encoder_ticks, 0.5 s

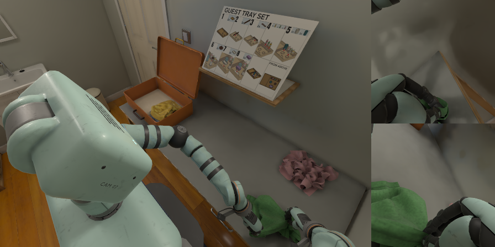R joints 10 25 9 105 84 -100 -9, 434 -295 97, 4 4 -100, 71 71 5, 0, tips 13 38 102, 19 46 104, 7 46 104. L joints 67 3 -87 80 60 -46 34, 317 -213 59, 1 -4 -100, -18 98 -5, 0, tips 13 -45 100, 18 -50 106, 4 -35 99. Torso joints 326. Base. Camera 62 -204 836, 42 55 -72, 75 -66 -7
2157,2337,2150,3239,3000,913,1943,0,13,38,102,19,46,104,7,46,104,2813,2079,1056,2956,2735,1528,2431,0,13,-45,100,18,-50,106,4,-35,99,326,0,0,2048

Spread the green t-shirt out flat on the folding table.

2156,2336,2149,3238,3000,914,1942,0,18,67,82,16,23,91,4,36,98,2811,2080,1055,2959,2732,1527,2433,0,18,-69,81,16,-22,91,4,-35,99,326,0,0,2048
